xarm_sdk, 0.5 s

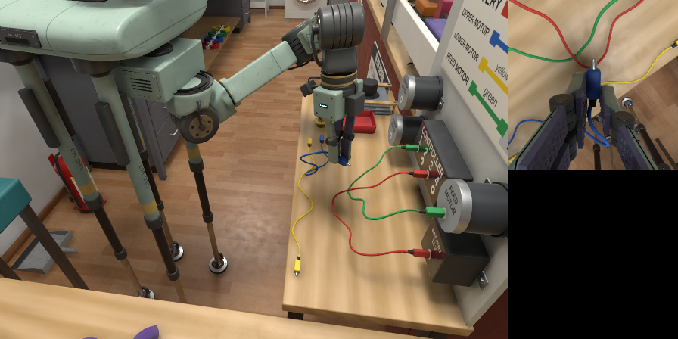R 620 -94 182, 12 -7 -99, -46 -89 1, 12. Base. Camera 658 -647 598, -29 70 -65, 94 35 -4
arm.set_servo_cartesian([620.5, -93.9, 182.2, 179.6, -8.1, -27.7])
arm.set_gripper_position(83)
base.move(0.0, 0.0, 0.0)

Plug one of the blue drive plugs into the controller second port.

arm.set_servo_cartesian([688.7, -36.8, 163.9, 179.9, -8.1, -7.0])
arm.set_gripper_position(0)
base.move(-0.1, 0.0, 0.0)
